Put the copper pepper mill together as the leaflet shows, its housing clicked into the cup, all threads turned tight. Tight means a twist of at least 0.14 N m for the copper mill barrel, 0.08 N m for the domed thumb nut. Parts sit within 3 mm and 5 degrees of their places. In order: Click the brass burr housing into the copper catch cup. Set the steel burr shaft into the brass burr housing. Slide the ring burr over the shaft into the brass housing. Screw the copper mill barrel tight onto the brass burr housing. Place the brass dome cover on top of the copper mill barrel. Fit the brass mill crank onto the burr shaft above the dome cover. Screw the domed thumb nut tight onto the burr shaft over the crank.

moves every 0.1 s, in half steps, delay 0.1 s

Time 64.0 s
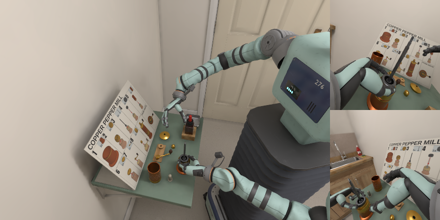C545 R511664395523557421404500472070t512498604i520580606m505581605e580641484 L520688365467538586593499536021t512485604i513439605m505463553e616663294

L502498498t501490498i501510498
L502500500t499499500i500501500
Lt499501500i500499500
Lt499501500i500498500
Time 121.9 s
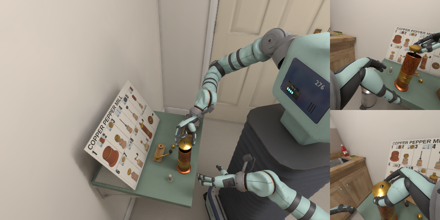C545 R521663367504562421400503498030t513513605i512573606m505538553e570644470 L542681346462557573589500546076t512505605i520417605m505416605e638659278

R502508500
R502508500
R504508500
R504506502
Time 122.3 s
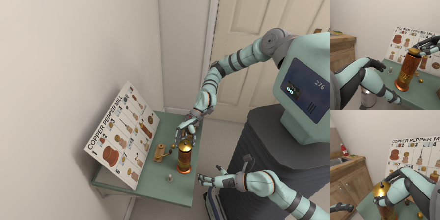C545 R521665367504562421400503498030t513513604i512573606m505538553e571646470 L542682346462557573589500546076t512505605i520417605m505416605e638659278

R502506502
R500506500
R502504500
hold
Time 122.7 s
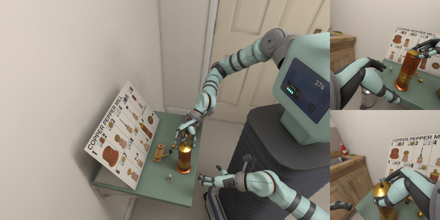C545 R521668367504562421400503498030t513513604i512573606m505538553e572646470 L542682346462557573589500546076t512505605i520417605m505416605e638659278

R502498500
hold
hold
Rt500509499i501490500
Rt500503500i500497500
